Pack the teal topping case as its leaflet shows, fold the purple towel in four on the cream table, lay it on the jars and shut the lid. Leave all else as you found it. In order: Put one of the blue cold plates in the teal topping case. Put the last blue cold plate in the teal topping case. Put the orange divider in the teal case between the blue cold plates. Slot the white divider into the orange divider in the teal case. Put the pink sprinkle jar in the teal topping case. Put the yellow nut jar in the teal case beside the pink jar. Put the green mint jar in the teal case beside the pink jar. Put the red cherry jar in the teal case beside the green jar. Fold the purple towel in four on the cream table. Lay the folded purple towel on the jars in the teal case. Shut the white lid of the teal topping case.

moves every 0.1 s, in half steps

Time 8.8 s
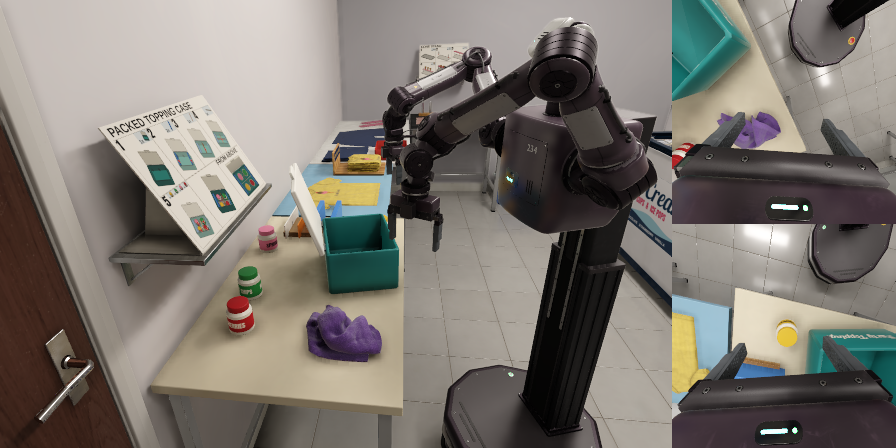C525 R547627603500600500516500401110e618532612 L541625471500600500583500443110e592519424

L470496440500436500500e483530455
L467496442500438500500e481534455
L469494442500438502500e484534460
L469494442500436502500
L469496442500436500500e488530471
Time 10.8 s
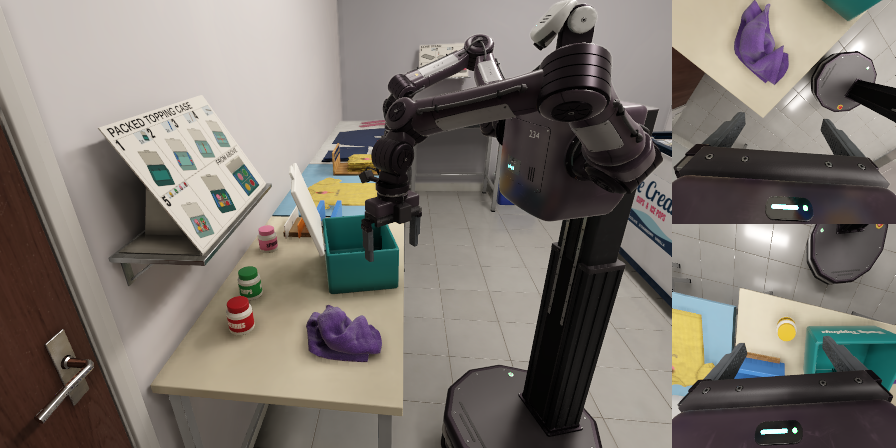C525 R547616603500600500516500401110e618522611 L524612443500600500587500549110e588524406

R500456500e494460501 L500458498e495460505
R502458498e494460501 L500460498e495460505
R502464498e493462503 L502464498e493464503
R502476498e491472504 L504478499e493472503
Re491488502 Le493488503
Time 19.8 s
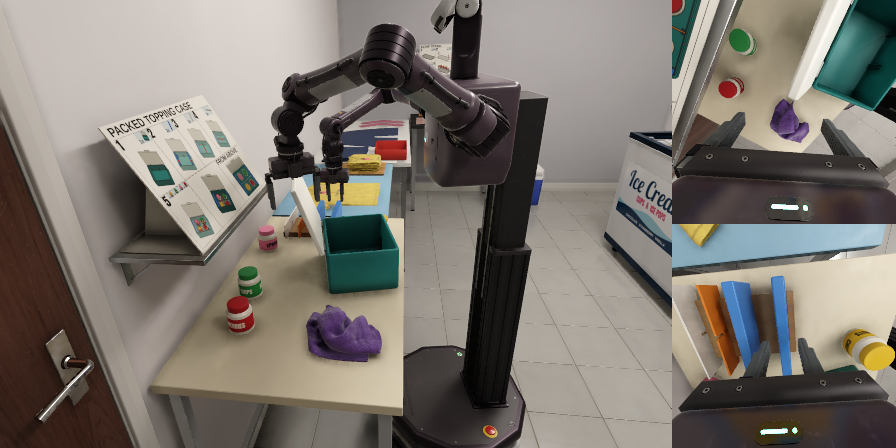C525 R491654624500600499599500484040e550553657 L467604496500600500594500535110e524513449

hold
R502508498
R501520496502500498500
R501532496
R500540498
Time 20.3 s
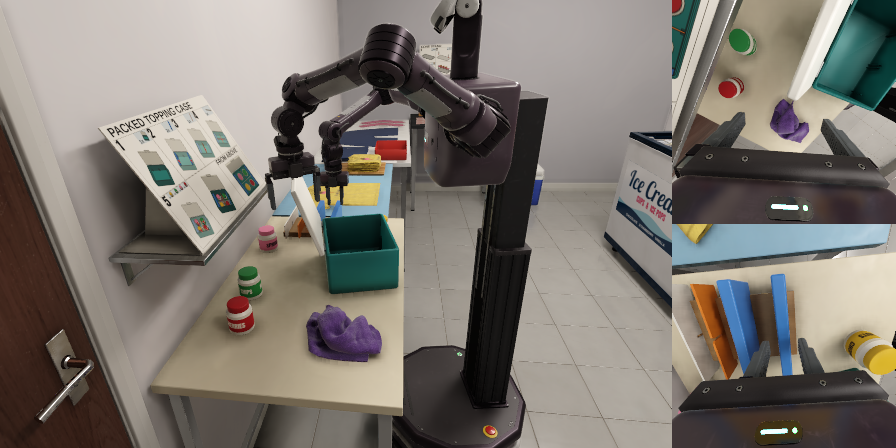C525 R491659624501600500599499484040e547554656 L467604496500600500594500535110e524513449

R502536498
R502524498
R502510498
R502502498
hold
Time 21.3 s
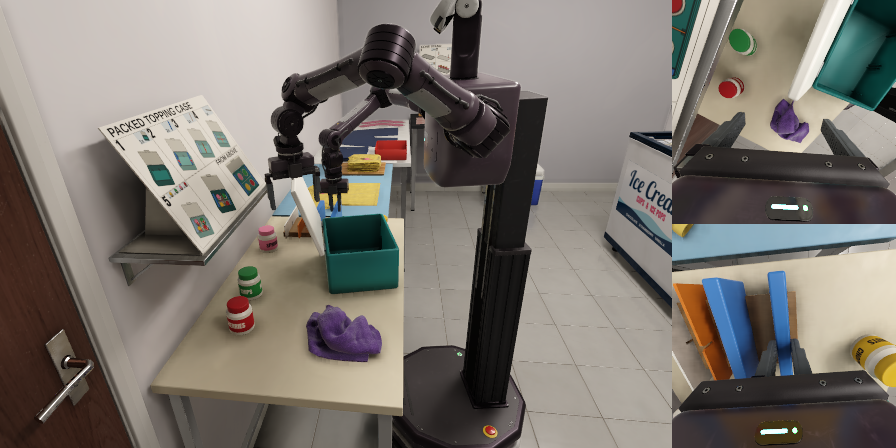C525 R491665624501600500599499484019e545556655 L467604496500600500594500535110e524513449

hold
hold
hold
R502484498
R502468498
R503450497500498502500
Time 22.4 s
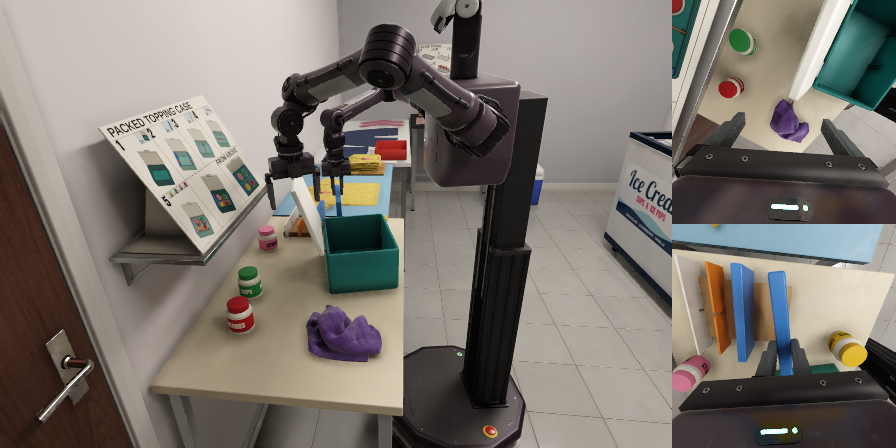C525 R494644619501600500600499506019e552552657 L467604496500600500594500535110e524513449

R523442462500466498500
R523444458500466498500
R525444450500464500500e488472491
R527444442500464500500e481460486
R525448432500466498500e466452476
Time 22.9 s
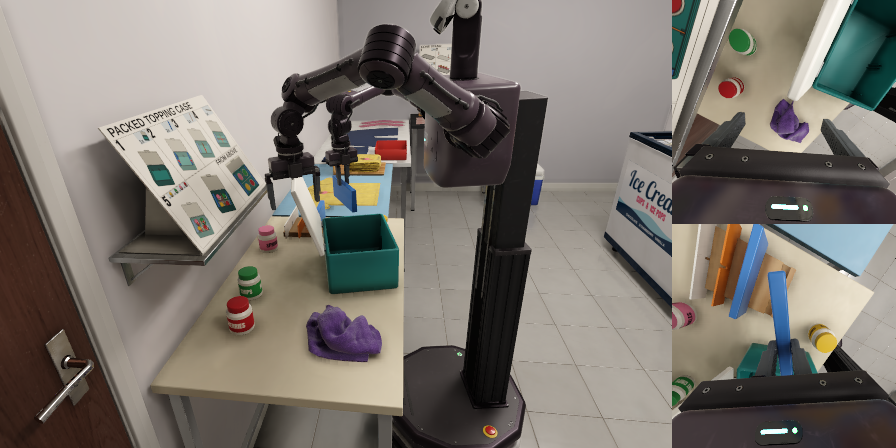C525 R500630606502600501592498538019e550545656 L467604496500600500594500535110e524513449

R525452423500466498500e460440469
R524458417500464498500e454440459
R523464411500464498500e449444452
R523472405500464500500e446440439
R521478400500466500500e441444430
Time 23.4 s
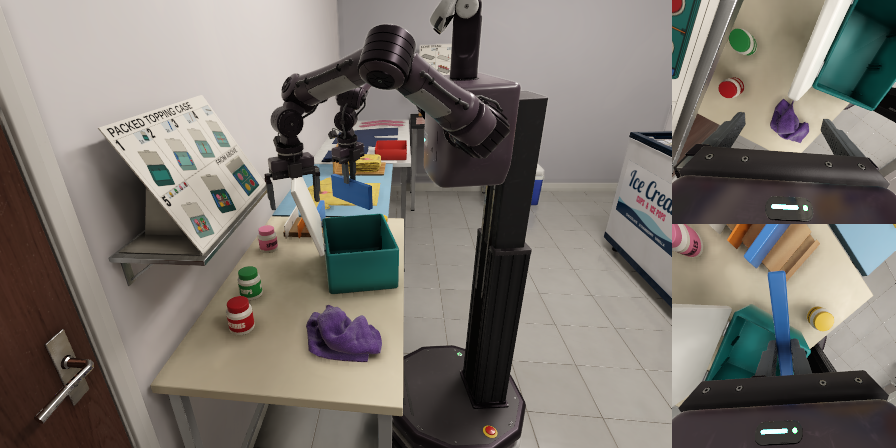C525 R506621585502600503576496565019e538529645 L467604496500600500594500535110e524513449

R519484400500466498500e435460421
R516492399500464498500e436472417
R511498400500464500500e439482411
R511500402500466500500e446488409
R510504404500466500500e452492408
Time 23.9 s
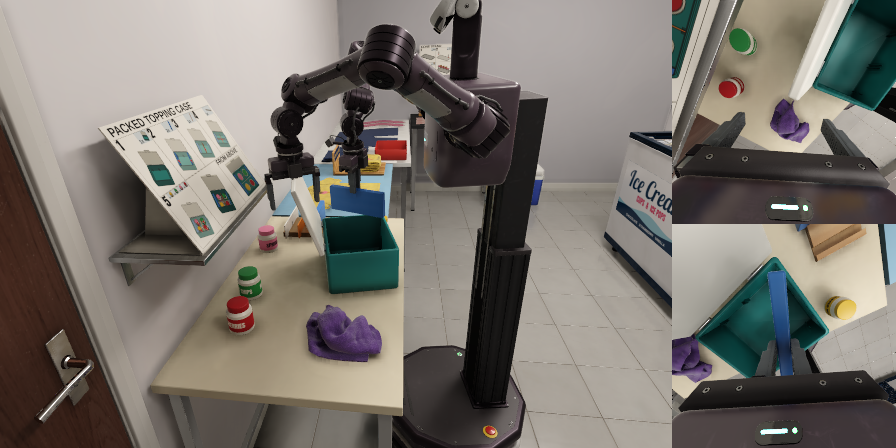C525 R509620555502600505548495588019e522521621 L467604496500600500594500535110e524513449

R508506408500464500500e459496405
R507508411500464500500e467500407
R506512413500464500500e475502409
R504514417500466500500e480506410
R503512419500466500500e488504414
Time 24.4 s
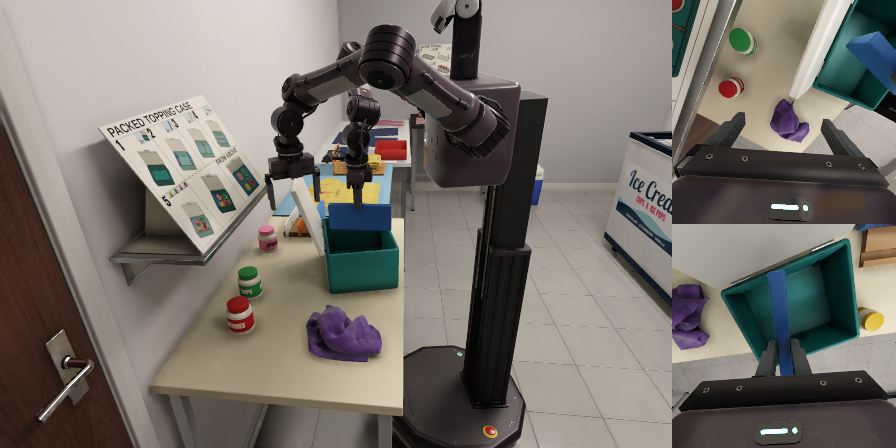C525 R510624531500600507516494599019e513521596 L467604495500600500594500535110e524513449

R505512421500466500500
R503514429500468500500
R501510447500476500500
R503504468500484500500
R503500486
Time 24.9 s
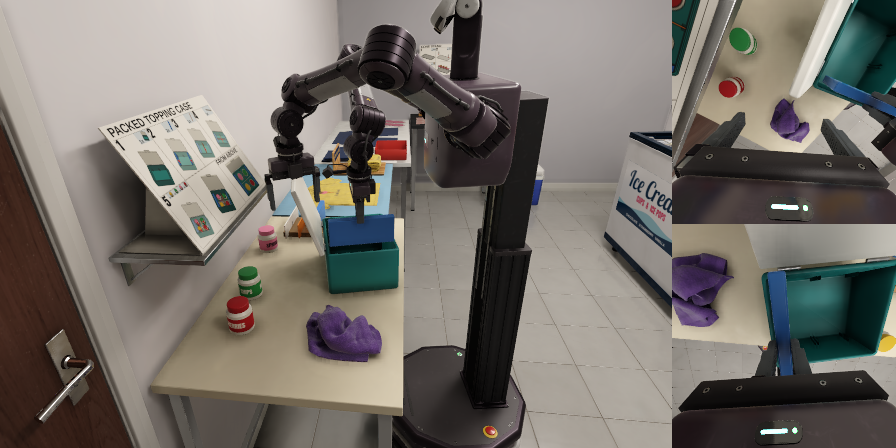C525 R510627516499600507493493599019e512523578 L467604495500600500594500535110e524513449

R502498498500498500500
hold
hold
hold
hold
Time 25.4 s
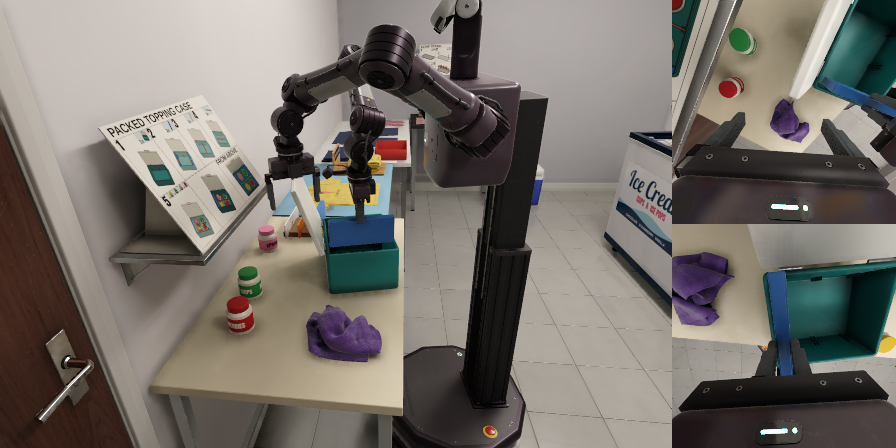C525 R510627516499600507492493599019e513523577 L467604495500600500594500535110e524513449

hold
hold
R503498507
hold
hold
hold
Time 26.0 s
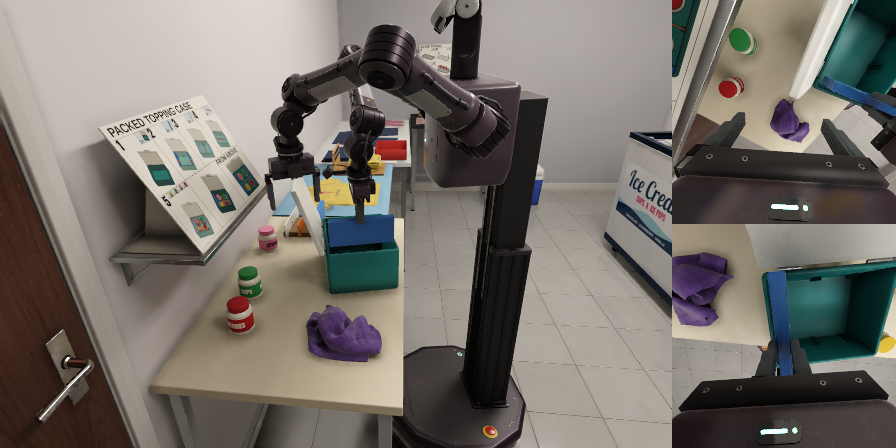C525 R510627516499600507492493599019e512523577 L467604495500600500594500535110e524513449

R502506502
R502520502
R503534505
R501544506
R501554504
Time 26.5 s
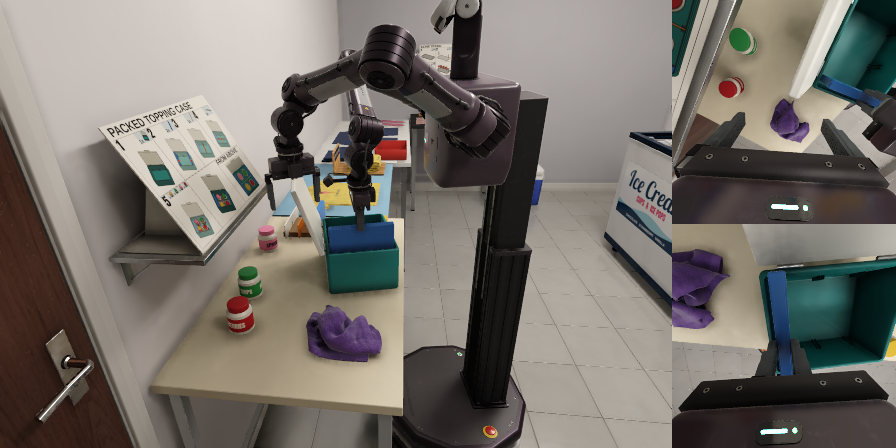C525 R510635517499600507492493599019e511527576 L467604495500600500594500535110e524513449

R503560503
R504552501
R502538500
R503524503
R503516503498500500537
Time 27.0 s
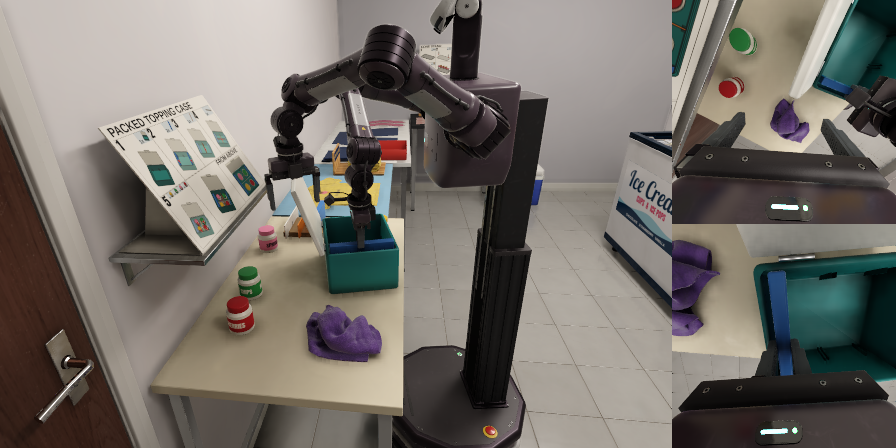C525 R510648517499600507492493599019e508536572 L467604495500600500594500535110e524513449

R502508502
hold
hold
hold
hold
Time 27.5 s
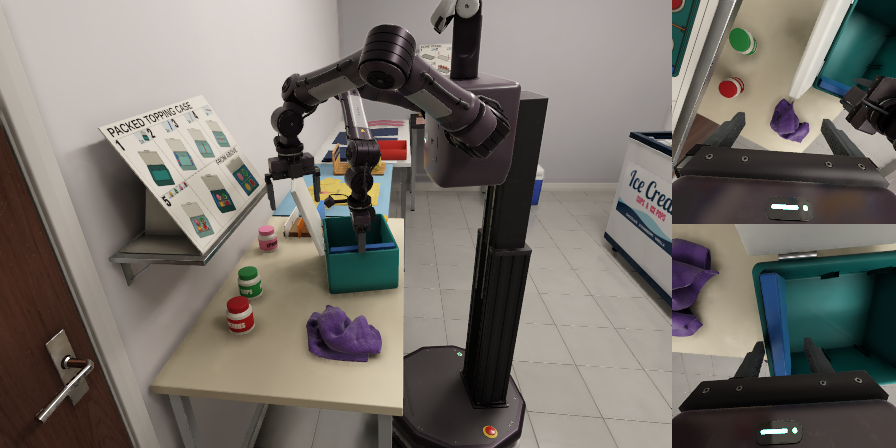C525 R510649517500600507492493599056e508537573 L467604495500600500594500535110e524513449

R502500502
R502510498496500501500e501502496
R504522493492500500500e498510500
R504526491492500500500e492522507
R504524493492500500500e492524509
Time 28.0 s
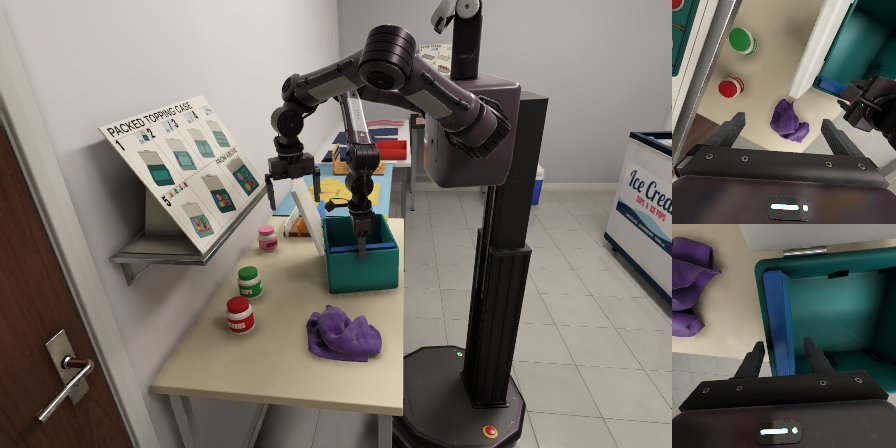C525 R510653515500600503492497600056e508539573 L467604495500600500594500535110e524513449

R503514497e497510503
R502504500498500500500e500502500
Re500500500
R502498502500500500460
R502498502500500500460
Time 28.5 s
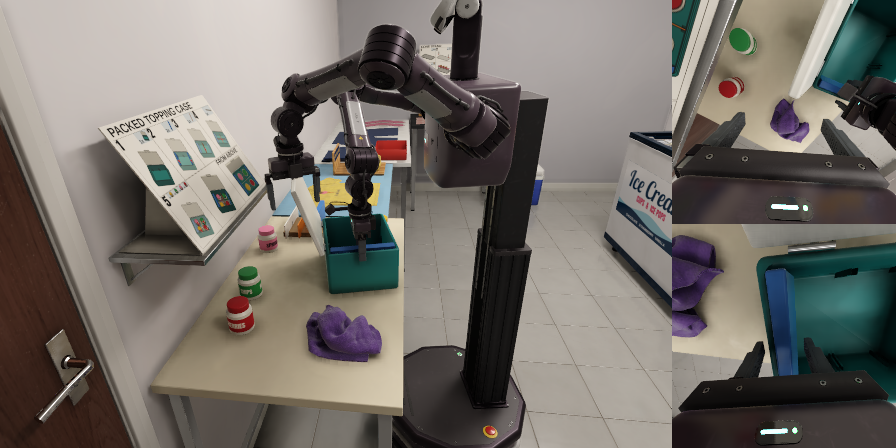C525 R510655514500600500492500600056e507540573 L467604495500600500594500535110e524513449

R502498502500500500460
hold
R503498503500500500460
R503498503500500500460
hold
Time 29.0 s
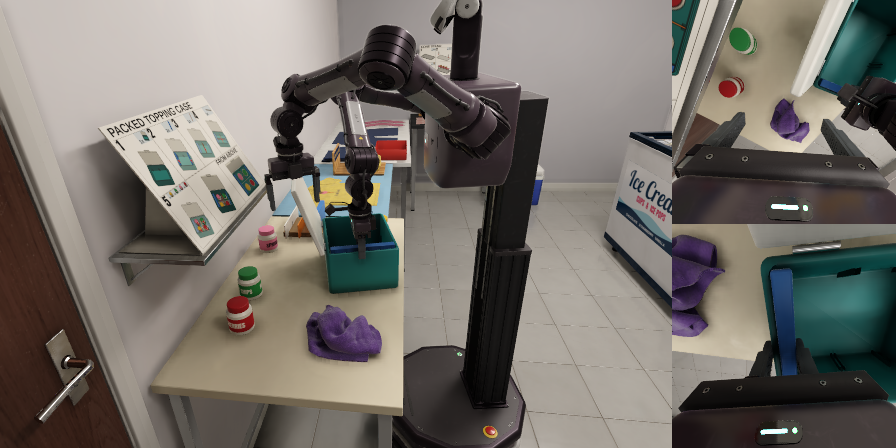C525 R510655514500600500492500600030e507540573 L467604495500600500594500535110e524513449

L503498505
hold
hold
hold
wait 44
R501510506502500500508
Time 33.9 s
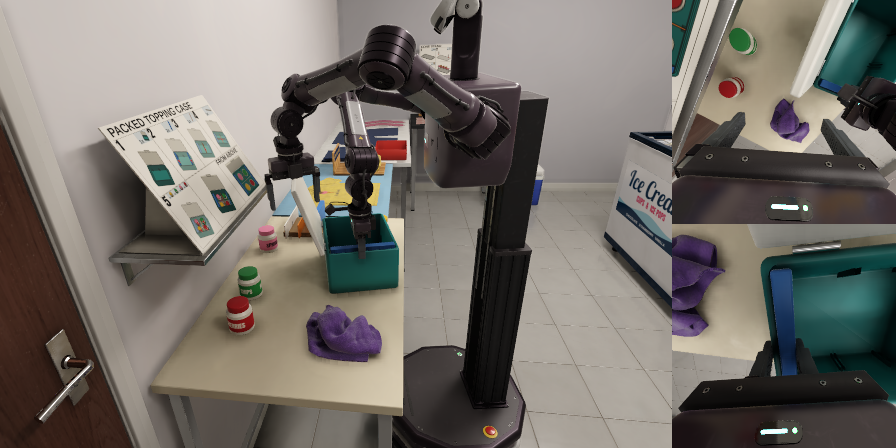C525 R510655514500600499492501600030e507540573 L467604495500600500594500535110e524513449

R501520506
R501538506
R501556506
R501558506502500500500
R501552506e494548499
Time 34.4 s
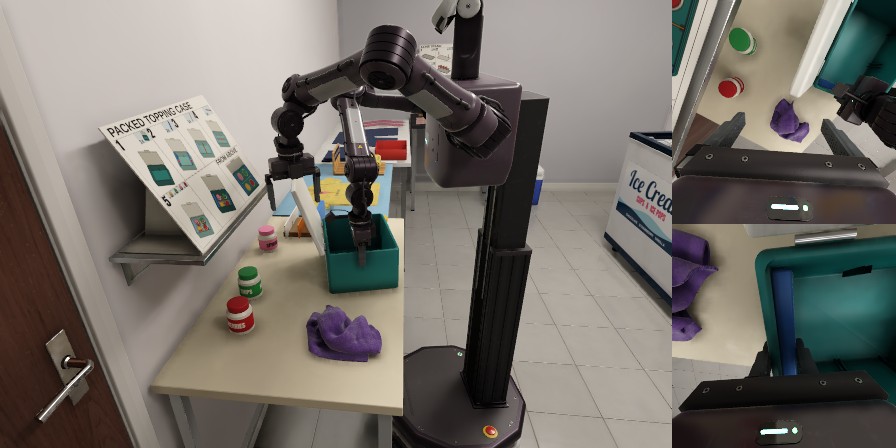C525 R510662514500600500492500600031e507545571 L467604495500600500594500535110e523513449

R503544507e493546503
R505536507e494538507
R504530509e497528503
R505526507500500500512
hold
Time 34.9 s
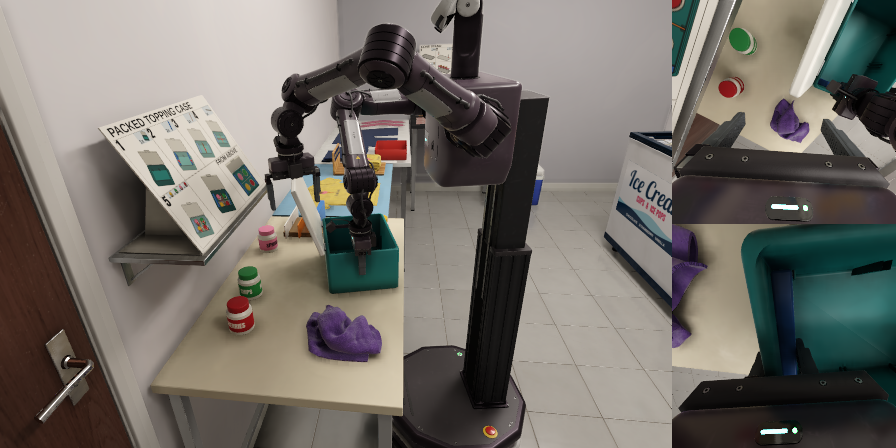C525 R510669514500600500492500600030e506553571 L467604495500600500594500535110e523513449

R503512507
hold
hold
hold
hold
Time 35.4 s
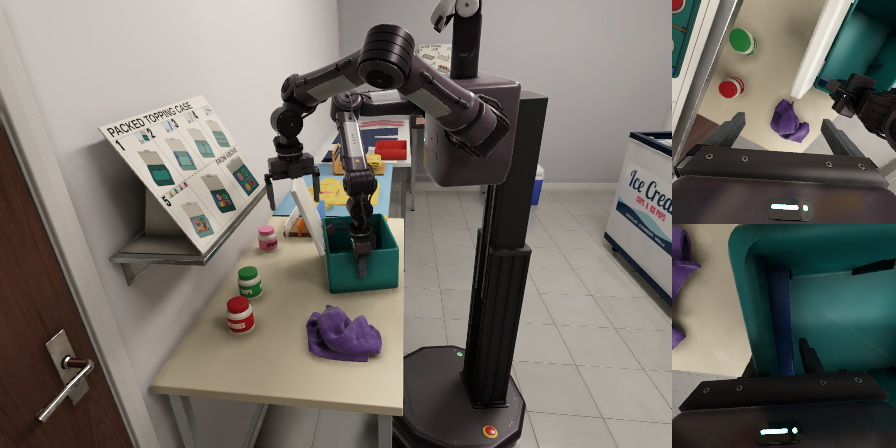C525 R510671515500600500492500600042e506554571 L467604496500600500594500535110e523513449

hold
hold
R502486502
R502470502
R502448502
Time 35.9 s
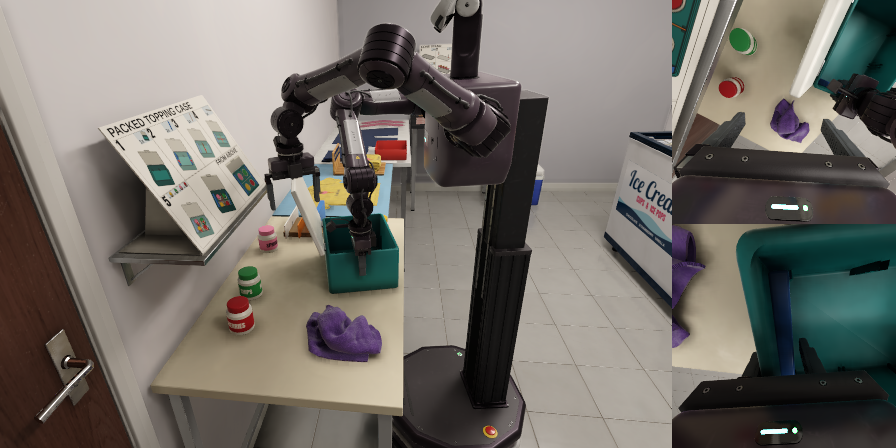C525 R510668514500600500492500600042e506552572 L467604495500600500594500535110e523513449

R502432502
R502424502
R503424505500502500497
R499430522500510500500
R499442545500518500500
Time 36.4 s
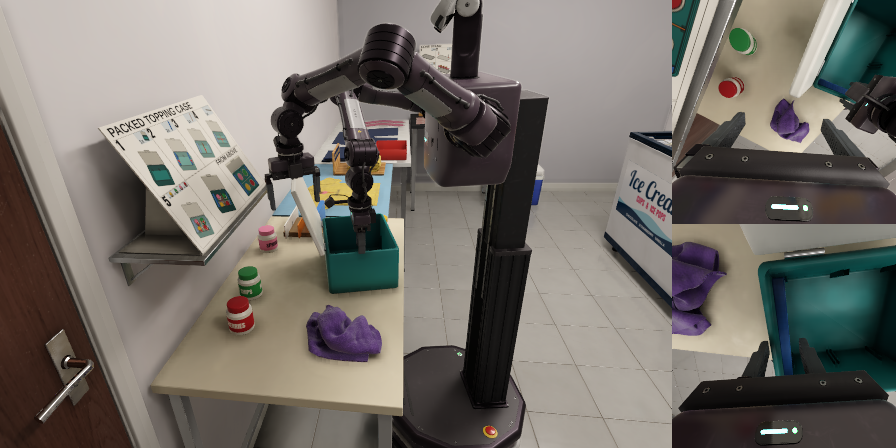C525 R510649516499600500495500600040e506540579 L467604495500600500594500535110e523513449

R496462577500532500500e504474579
R492480605500544498500e507484602
R489488618500550498500e514492614
R487490618500552500500e523494613
R485492616500550500500e533498613
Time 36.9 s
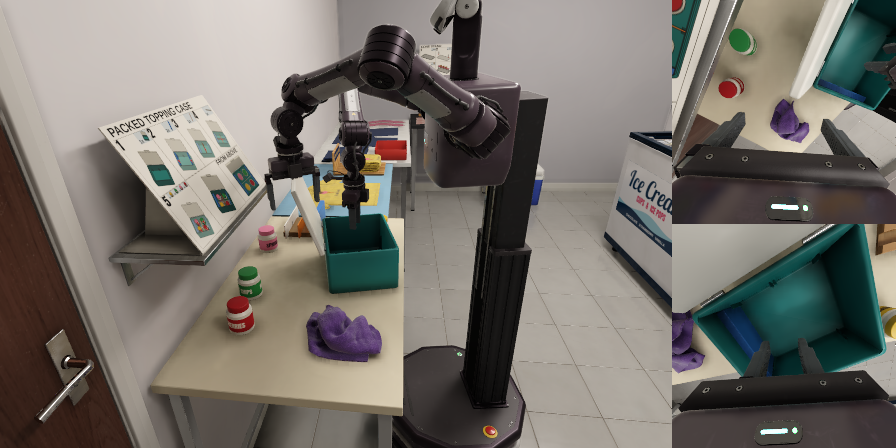C525 R507642543500600500535500594039e510535607 L467604496500600500594500535110e524513449

R482492615500550500500e542500607
R478494614502550500500
R474496613502548500500
R468500612500548500500
R462504609500548500500
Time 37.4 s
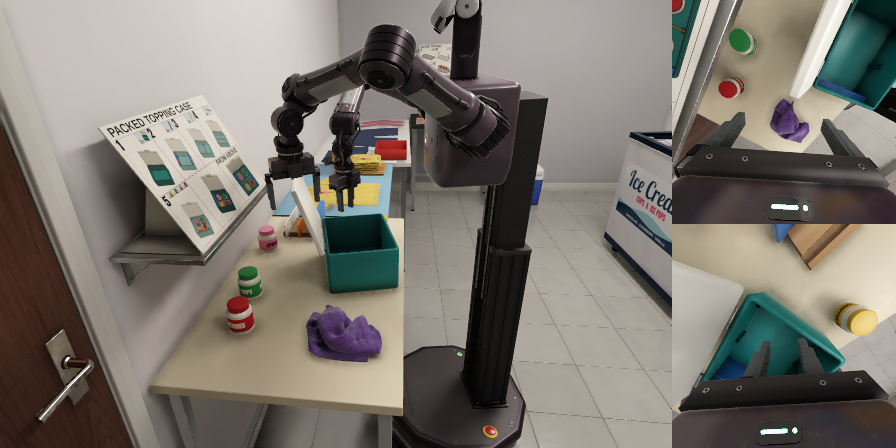C525 R500641574500600499574501567039e524537635 L467604496500600500594500535110e524513449

R457508607502548500500e549532560
R451514604502546500500
R450522602502548500500
R446526597500548500500
R447528595500548500500e510532512
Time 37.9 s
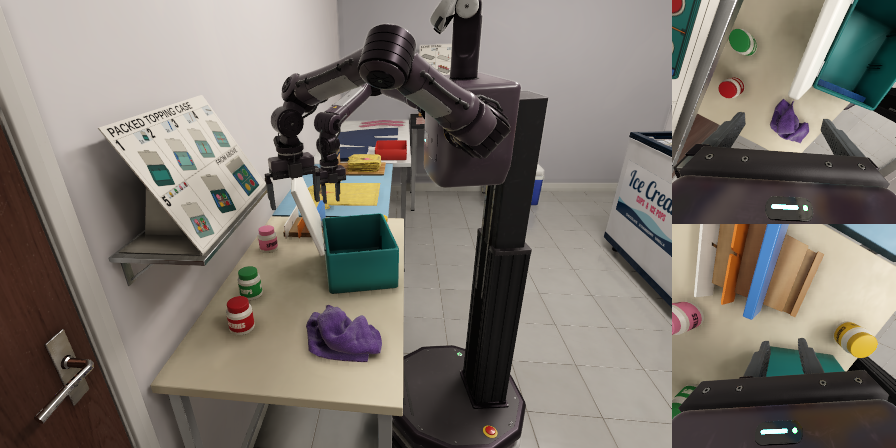C525 R486646603500600500596500527039e536544648 L467604496500600500594500535110e524513449

R447530593502548500500
R453528586502546500500
R459524575502540502500
R472518553502530502500
R484510529500518500500
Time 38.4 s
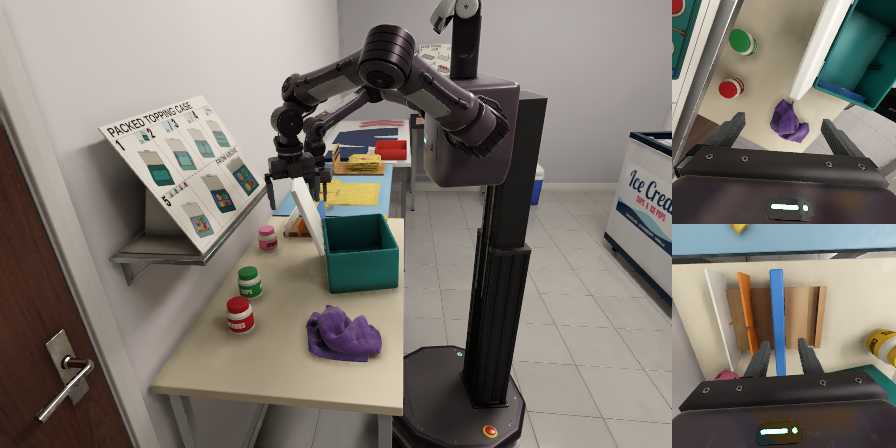C525 R474654625500600500599500488039e536550649 L467604496500600500594500535110e524513449

R494502511500508500500
R500498502
hold
R502498498
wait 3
R503498497
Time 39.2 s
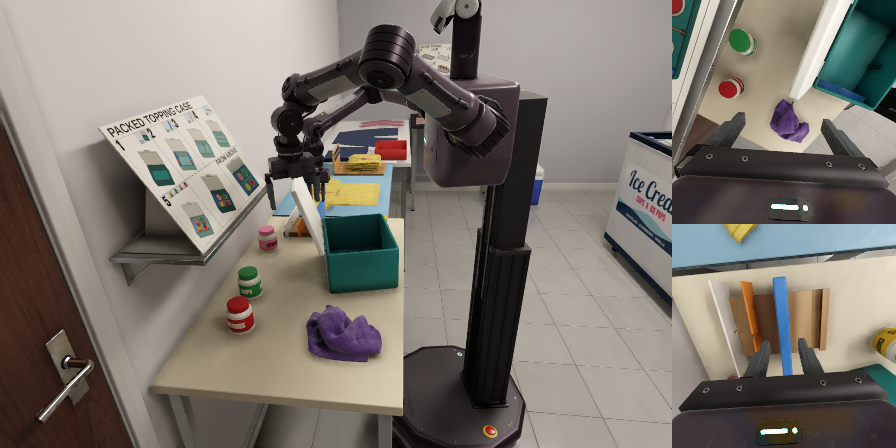C525 R473655627500600500599500485039e536551648 L467604496500600500594500535110e524513449

R503496495
R504496493
hold
hold
hold
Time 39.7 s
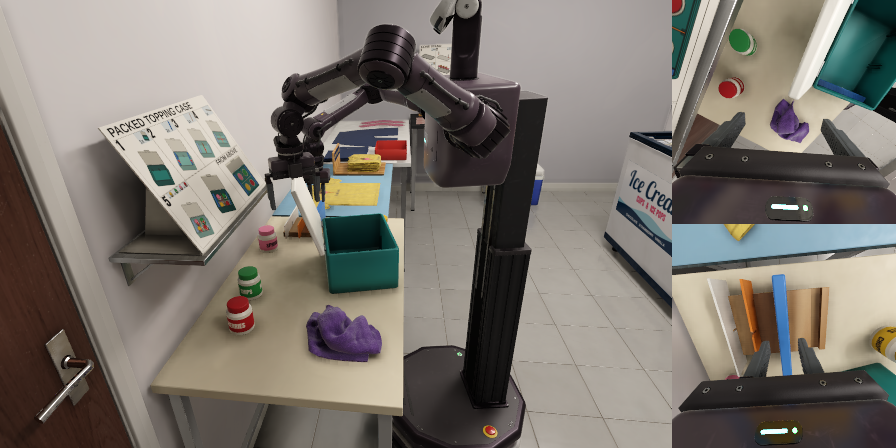C525 R473654626500600500599500485039e535551648 L467604496500600500594500535110e524513449

R502508498
R502520498
R502534498
R502540498
R502534498
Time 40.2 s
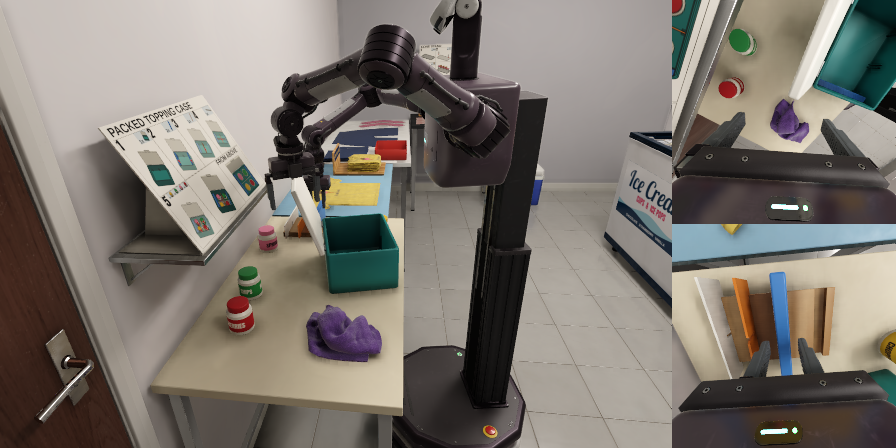C525 R473663626501600500599499485039e534554647 L467604496500600500594500535110e524513449

R502524498
R502512498
R502502498
R502496498500502502500
R502496498500502502460
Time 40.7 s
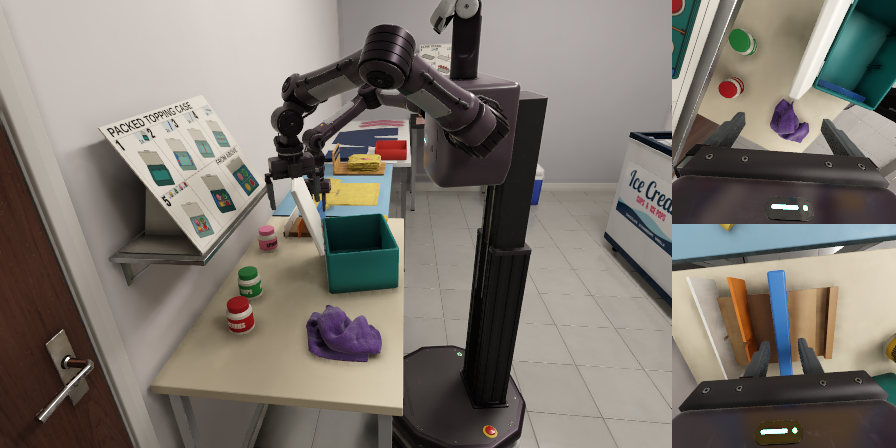C525 R473665626500600500599500484039e533555647 L467604496500600500594500535110e524513449

hold
hold
hold
hold
hold
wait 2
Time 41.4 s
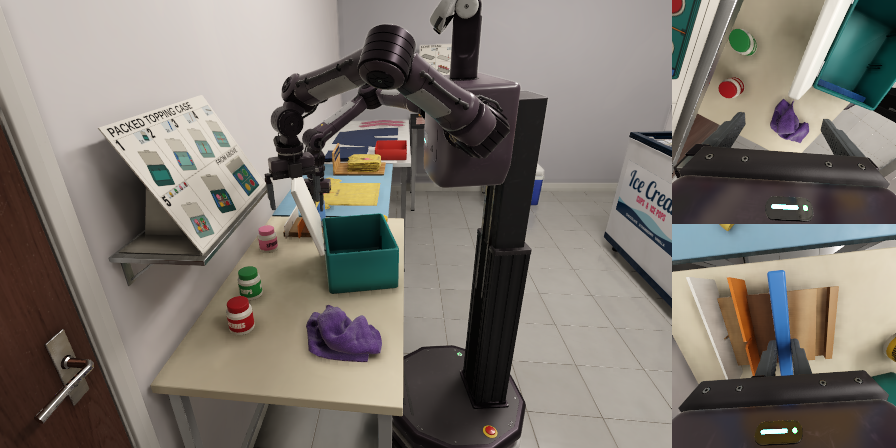C525 R473665626500600500599500484019e533555647 L467604496500600500594500535110e524513449

R502486498
R502472498
R501452496500498500500e502478500
R508438493500494500500e507472504
R514436485502486500500e511476506
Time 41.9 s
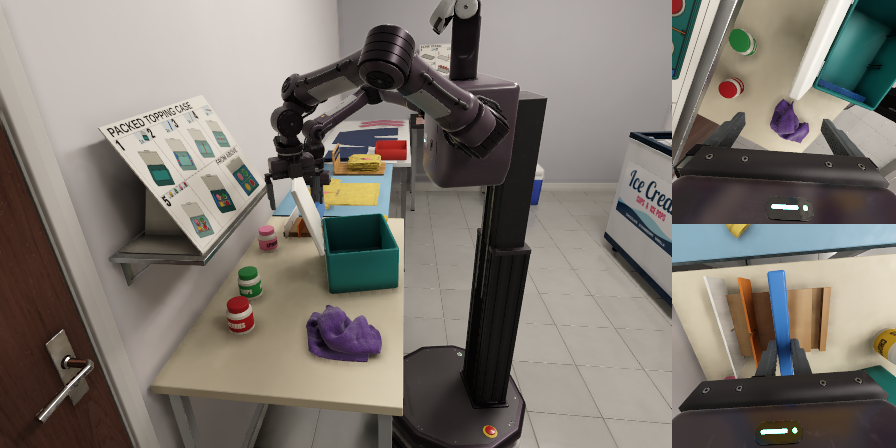C525 R474655626500600500599500487019e536551648 L467604496500600500594500535110e524513449

R523444476502476500500e513478507
R527450469500470502500e515480507
R530454466500466502500
R530452464500466502500
R531450462500466500500
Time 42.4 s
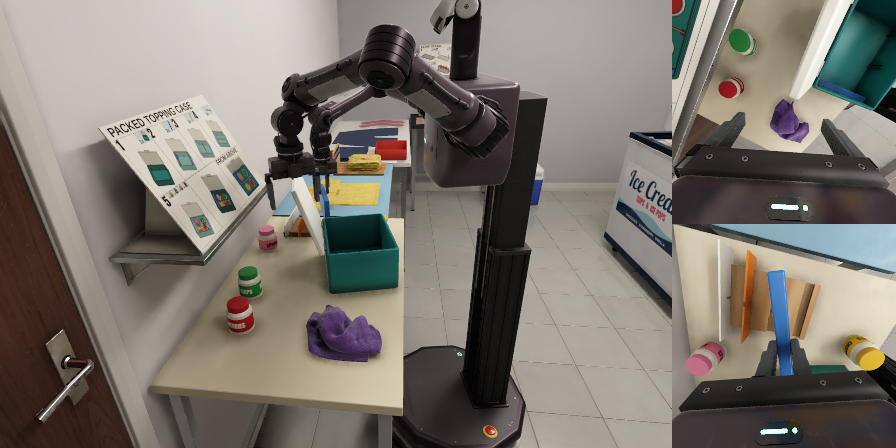C525 R481642617498600500598502517019e541546652 L467604496500600500594500535110e524513449

R530450457500466500500
R530452455500466502500
R530452455500466502500
R528456455498466500500
R528462455498466500500
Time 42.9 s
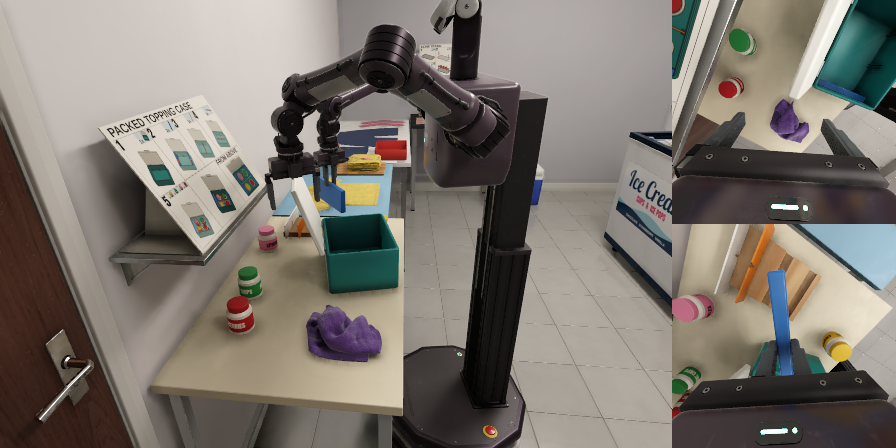C525 R488630606498600498587503548019e544542653 L467604496500600500594500535110e524513449

R526466456500466502500e492480490
R526470456500466502500
R523474458500466502500
R523480460500466500500
R523486460498466500500
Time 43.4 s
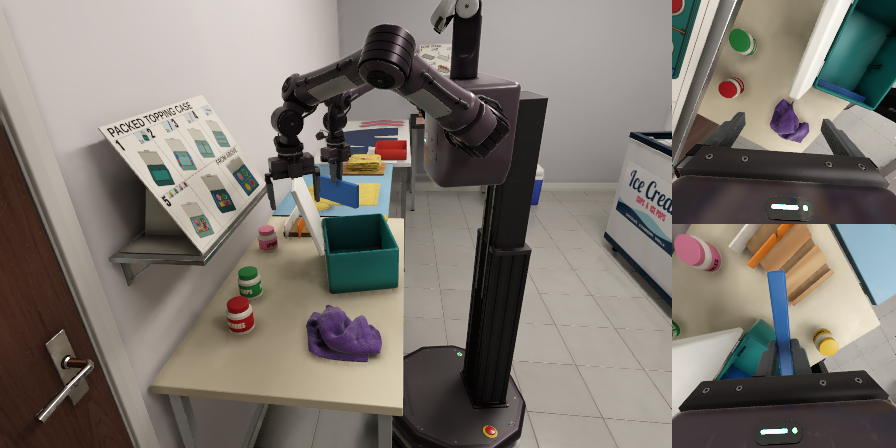C525 R494624595497600498567504574019e543539651 L467604496500600500594500535110e524513449

R523490460498466502500
R520494463498466502500
R520496465498466500500
R520498465500466500500e481488484
R520502465500466502500e481490484
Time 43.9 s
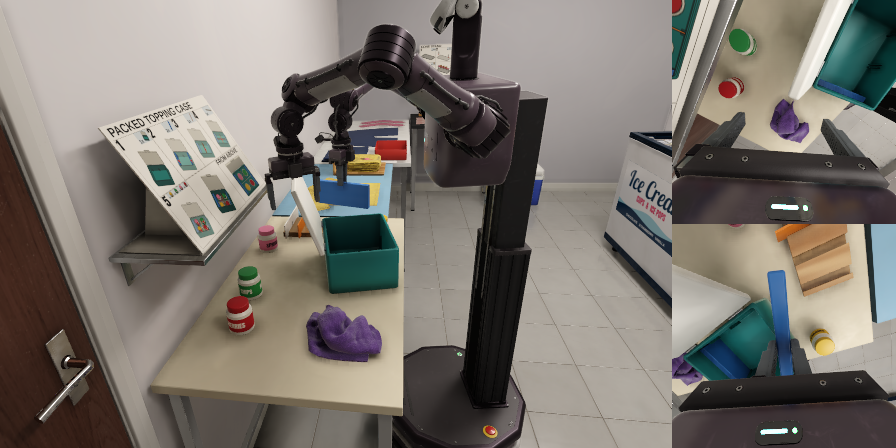C525 R499624585498600495539505592019e540537648 L467604496500600500594500535110e524513449

R520504465498466502500e485490486
R519504467498466500500e481496486
R519504469498466500500e479496481
R519506469498466500500
R519506469498468502500
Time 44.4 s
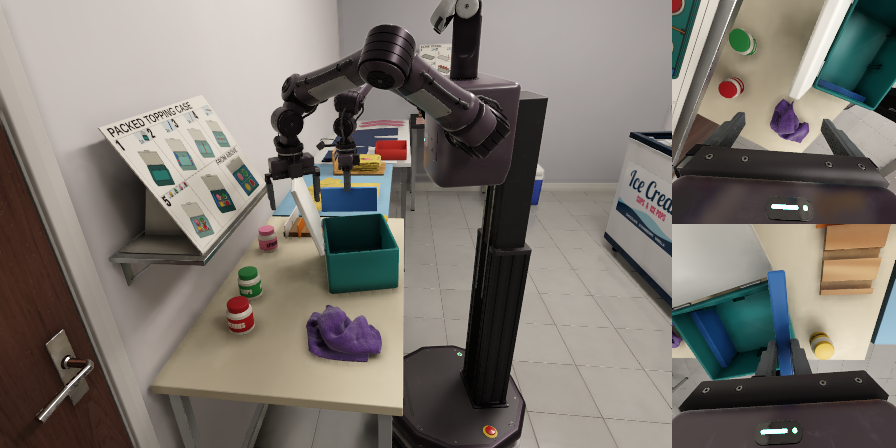C525 R504626577500600493507507600019e535535645 L467604496500600500594500535110e524513449

R518506471500472502500
R515504479500478500500
R507502487498486500500
R503498495
hold
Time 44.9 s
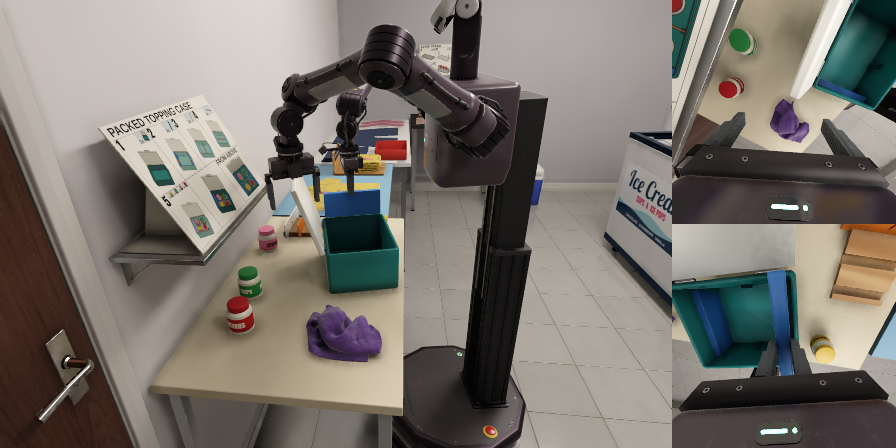C525 R506627573501600492493508599019e533535643 L467604496500600500594500535110e524513449

hold
hold
hold
R503508497502500500500
R503520497
R505534495
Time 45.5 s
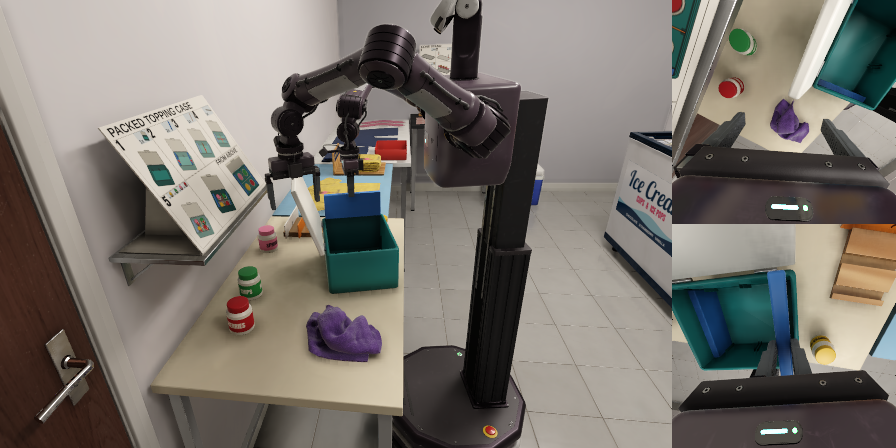C525 R506630572500600493493507600019e531536642 L467604496500600500594500535110e524513449

R503544495
R505554497
R504560499e479522485
R502552498502498500500
R502538498
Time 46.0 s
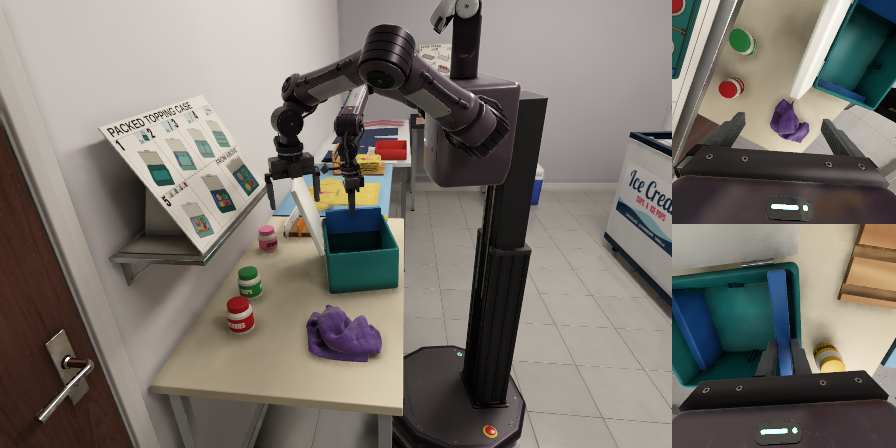C525 R506645572500600494492506600019e526542639 L467604496500600500594500535110e524513449

R502524498500500500500
R502516500500502500537
R502508500500500500500
hold
hold
